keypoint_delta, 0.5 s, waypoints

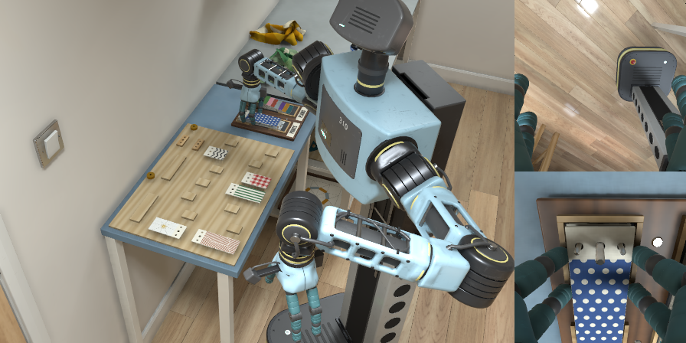R 1 1256 1688, 1 100 1, 34 -1 94, 48, tips 18 -32 130, 19 32 131, -19 32 131, -19 -33 131. L 77 892 633, 0 100 0, -35 0 94, 112, tips 19 66 131, 19 -66 131, -19 -66 131, -19 66 131. Base. Camera 1288, 1 67 74, 100 -2 0

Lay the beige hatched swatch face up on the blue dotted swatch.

R500500500497501491504500508t500495501i500504500m500505500r500495500 L500500500 B500500500
